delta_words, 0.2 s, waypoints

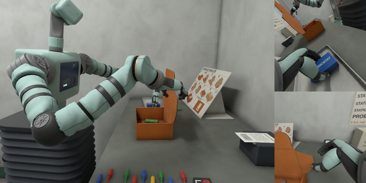R 133 152 659, 19 68 71, 97 -3 -24, 35, tips 13 15 104, 17 63 105, 3 63 105. L 110 348 1221, -21 98 -2, -7 0 100, 40, tips 13 -14 104, 18 -67 105, 4 -67 105. Base. Camera 368, 0 20 98, 100 0 0

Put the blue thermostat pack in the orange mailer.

R right 0 open 1t500500500i500500500m500500500 L right 0 tipaway 0 close 15t501490499i500507499m500504499 B500500500
